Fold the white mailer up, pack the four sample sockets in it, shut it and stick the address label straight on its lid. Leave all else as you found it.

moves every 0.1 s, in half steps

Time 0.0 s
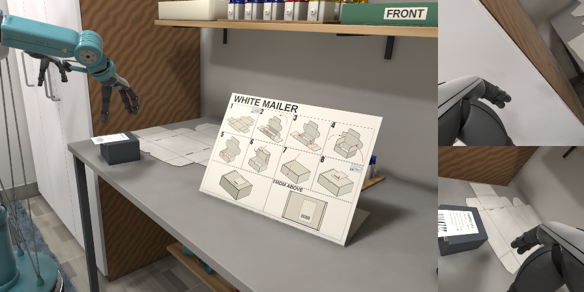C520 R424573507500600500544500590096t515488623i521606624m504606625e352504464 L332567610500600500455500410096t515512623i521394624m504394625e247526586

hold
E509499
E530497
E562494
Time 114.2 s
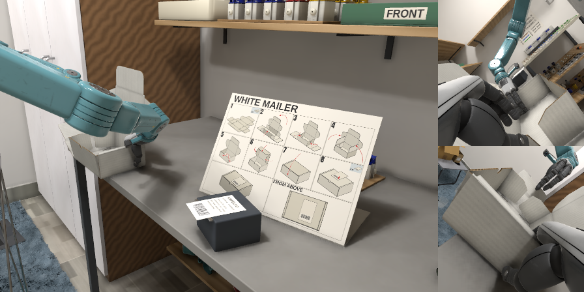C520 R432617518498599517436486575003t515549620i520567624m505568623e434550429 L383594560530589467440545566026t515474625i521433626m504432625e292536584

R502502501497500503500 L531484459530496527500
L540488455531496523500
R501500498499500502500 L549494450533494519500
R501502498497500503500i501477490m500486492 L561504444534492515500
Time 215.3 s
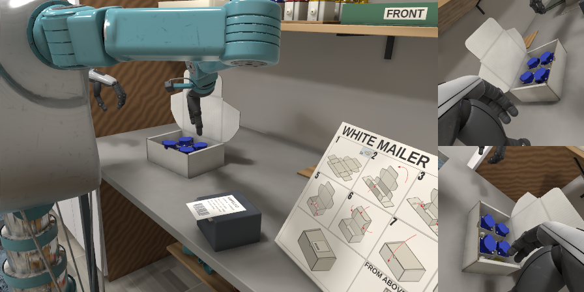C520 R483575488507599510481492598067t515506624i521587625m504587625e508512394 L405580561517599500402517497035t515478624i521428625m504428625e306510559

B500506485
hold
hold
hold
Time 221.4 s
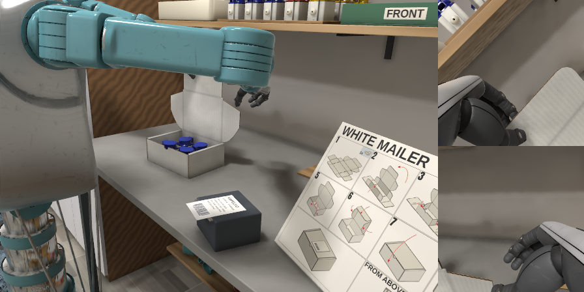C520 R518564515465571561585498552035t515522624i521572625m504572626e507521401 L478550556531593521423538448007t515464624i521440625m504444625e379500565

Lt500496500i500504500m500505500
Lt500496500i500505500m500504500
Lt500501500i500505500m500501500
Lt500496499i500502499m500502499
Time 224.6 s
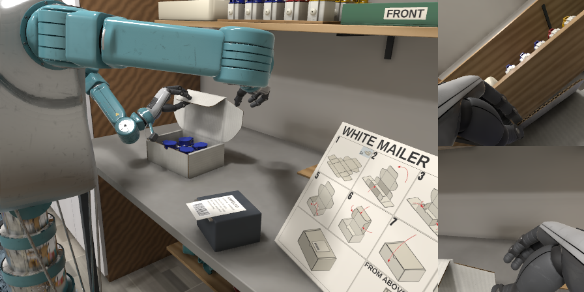C520 R517564515465571561585498552035t515522624i521572625m504572626e507521401 L471571548582512556490599494001t514460624i522445626m503442627e381549556

hold
L493504496492500511500t503486494i499506497m501510496
L486494489487500518500t501495498i500502499m500503499
L477484483485500521500t500501500i500499500m500499500
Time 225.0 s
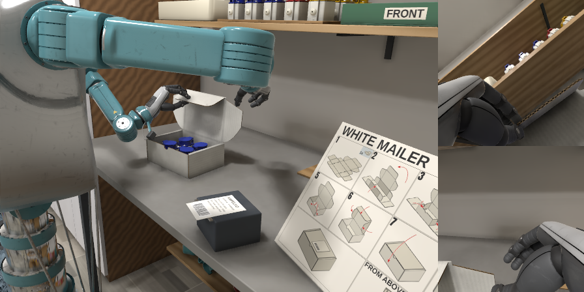C520 R518564515465571561585498552035t515522624i521572625m504572626e507521401 L469570547582517555486599491002t515460624i521444625m504443627e380547558

L470478482485500521500t500501500i500499500m500498500
R500500500 L462470485482500518500t500502500i500499500m500498500
L455468492477502517500t500503500i500499500m500498500e461464531
L453472510469502514500t500506500i500495500m500495500e451462533
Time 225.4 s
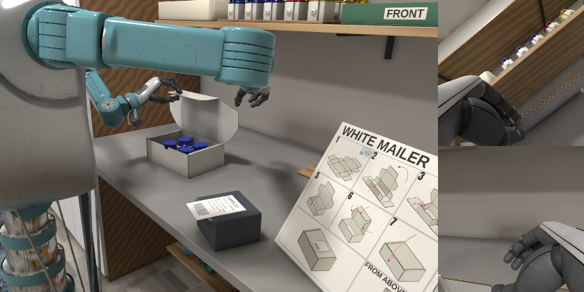C520 R518564515465571561585498552035t515522624i521572625m504572626e507521401 L462565544579535551473594478007t515462624i522441626m503440627e373541563

L456480527463502511500t500511500i500489499m500491499e438464531
L459486535463502509500t500514500i499483498m500489498e431466530
L461486540462504507500i499489499e427464526
L462488541462504507500i500497500m501496499e422462521
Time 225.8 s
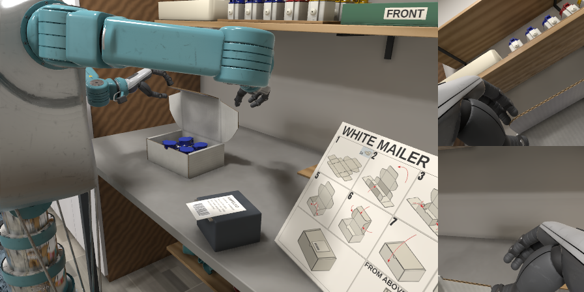C520 R518565515464571561585498552035t515522624i521572625m504572626e507521401 L453562550576553538465582455033t515476624i521426624m503429625e359534570

L466488543462502507500i500502501m501499500e425460516
L468492544463502509500
L472494545463502509500
L476496550460502509500
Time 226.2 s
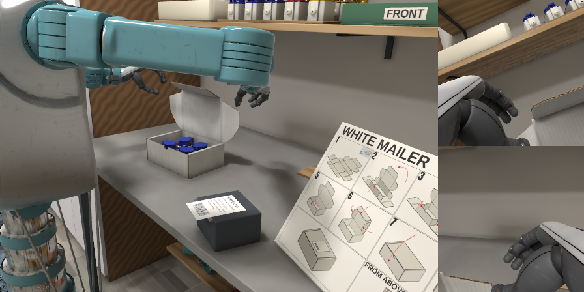C520 R518564515465571561585498552035t515522624i521572625m504572626e507521401 L446561558573565520460565436035t514478624i521428625m504428625e343526572

L482496550460504509500
L485498552462504507500
L487500555462502507500
L487500555462502507500e465468493
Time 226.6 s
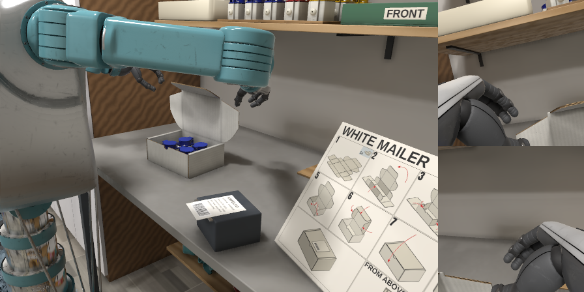C520 R517564515465571561585498552035t515522624i521572625m504572626e507521401 L442561568570572499456542421035t514478624i521428625m504428625e331520571

L487500555463502509500
L487502555462502510500
L493504552463502509500
L514514542469502506500
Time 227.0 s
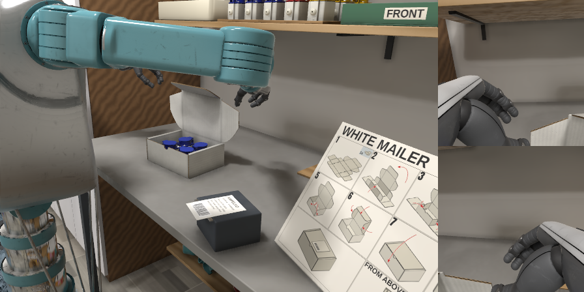C520 R517564515465571561585498552035t515522624i521572625m504572626e507521401 L440561579565573478453517414035t514478624i521428625m504428625e326513570

L535524530476502504500
L530520515486500503500
L513508504
hold
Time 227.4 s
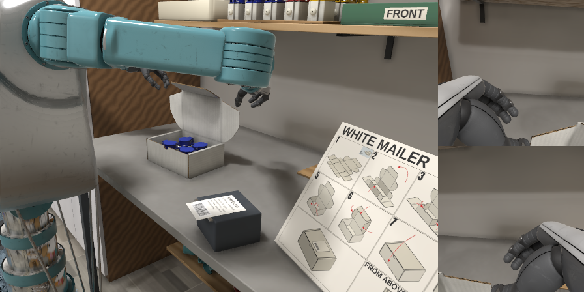C520 R518565515465571560585498552035t515522624i521572625m504572626e507521401 L445564582564571469452506413035t514478624i521428625m504428625e333512571

L499500499500500500500
hold
hold
R490514510501502499500t500506500i500495500m500494500 L511514494t501496500i500505500m500505500
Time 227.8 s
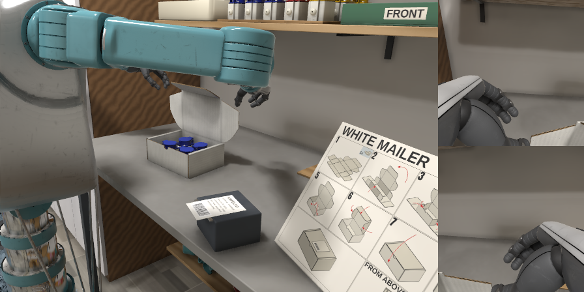C520 R518564515465571561585498552035t515522624i521572625m504572626e507521401 L445564582564571469452506413035t514478624i521428625m504428625e333512571

R483528520 L523528486
R480536526503500497500i500495500 L528536483t500496500i500505500m500505500
R483534526503500497500t500510498i500493499m500497499 L528536483t500501500i500501500m500501500
R480534523503502497500t500501500i500498500m500499500 L528534483t500495499i500504499m500502499
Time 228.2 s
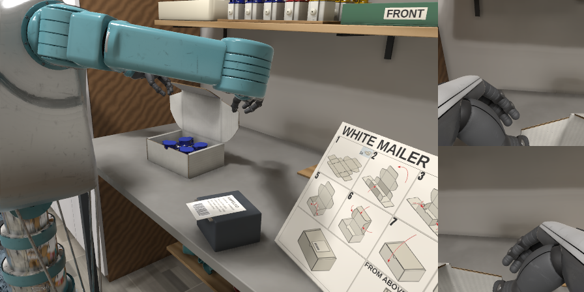C520 R514571520466571562586496552022t515529624i521565625m504566625e507527405 L450571579564571469452506413026t515474624i521433625m504433625e338517572

R480532523503502497500 L527532484t500499500i500501500m500502500e530522501
R487522516 L517520489t500498500i500502500m500501500e521510501
Ri500501500 Lt501492498i500506498m500503499
Lt500499500i500501500m500501500
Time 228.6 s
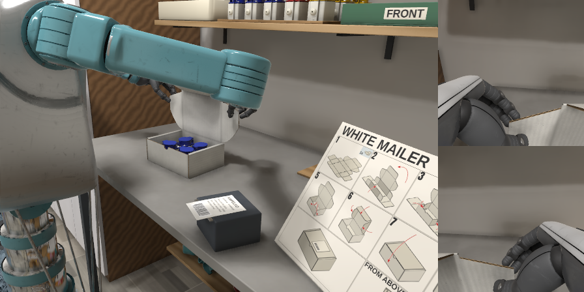C520 R511575523467571563586494551022t515529624i521565625m504565626e507531408 L454575577564571469452506413019t515470624i521437625m504435625e343520573

Lt500495499i500503499m500502499
Lt499504501i500496501m500499500
Rt500505500i500495500m500494500 Lt500499501i500502501m500504501
Lt500499501m500503501
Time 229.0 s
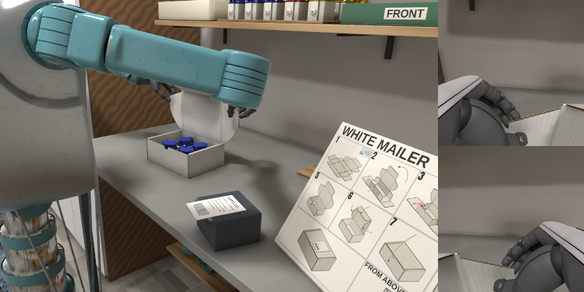C520 R511575523467571563586494551017t515530625i521563626m504562626e507531408 L454575577564571469452506413016t515469624i521438625m504437625e342520573

Rt500505500i500495500m500494500 Lt500497500i500504500m500504500
Rt500505500i500495500m500494500 Lt500496500i500506500m500505500
Rt500505500i500495500m500494500 Lt500496500m500505500
Rt500505500i500494500m500494500 Li500505500m500505500
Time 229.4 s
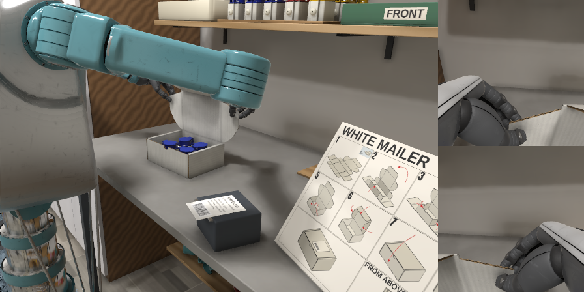C520 R511575523468571563586494551005t516536625i521556626m504556626e507531408 L454575577564571469452506413006t515465624i521444626m504443626e342520573

Rt500505500i500494500m500498499 Lt500497501i500506500m500505500
Rt500502500i500498500m500498499 Lt500497500i500505500m500505500
Rt500509497i500496498m501495498 Lt500495500m500500499
Rt501515494i499492496m501492497 Lt500496499i500504499m500502499
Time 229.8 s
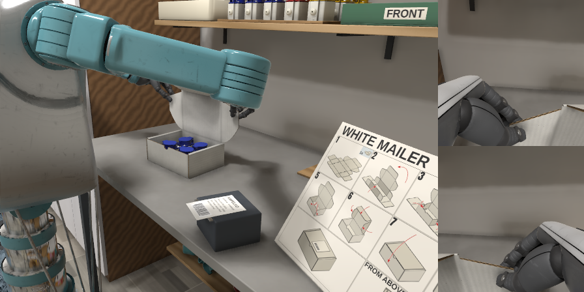C520 R511575523467571563586494551000t515538625i521552625m504555626e507531408 L453575577564571469452506413001t515462625i521448626m504445626e342520573

Rt502519492i499490495m501491496 Lt501488496i499508497m500504498
Rm500491495 Lt502482493i499513494m500508497
Rt502519492i499490495m500490495 Lt502481492i499514494m500508496
Lt502481492i498514494m500508496
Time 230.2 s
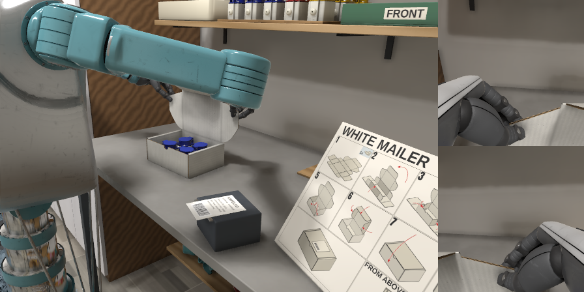C520 R511575523467571563586494551000t515539624i520551624m503554626e507531408 L454575577564571469452506413000t516461624i523449626m504447625e342520573

Ri500490496
hold
hold
hold
R491500492500504500500 L493502493500496500500
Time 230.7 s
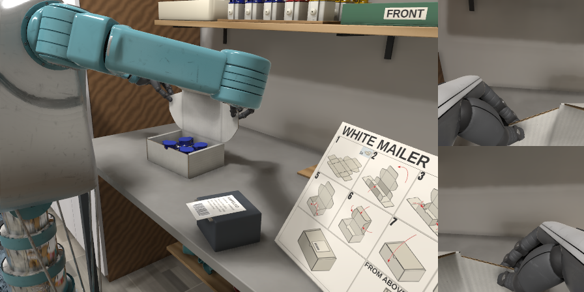C520 R511575523467571563586494551000t515539624i522551625m503554626e507531408 L454575577564571469452506413000t514461624i518449625m503447625e343520573

R476502479500510500500 L482504476500488500500
R459502473499516501500 L477504458500478503500
R449502478496524501500 L481504448499470504500
R443500489497532500500e494526517 L493502442500466503500
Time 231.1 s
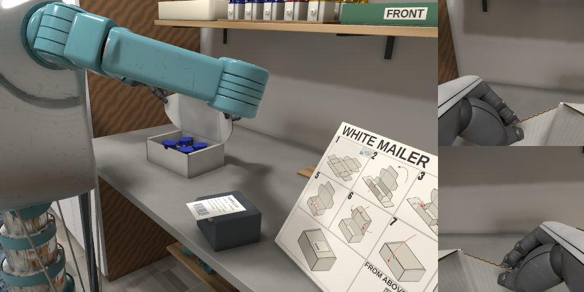C520 R505576518475572565591495540000t515540624i522551625m503554625e505535405 L450575571566572479465505406000t513461624i518449625m503447625e341523572

R436500499499536499500e493532541 L503502438501464501500
R435500509501536499500e489540562 L514504438503464500500
R438502517501538496500m501496498e482546581 L520506441504464499500i502516494m501503499
R442506521503538494500e473548592 L522510443506464497500
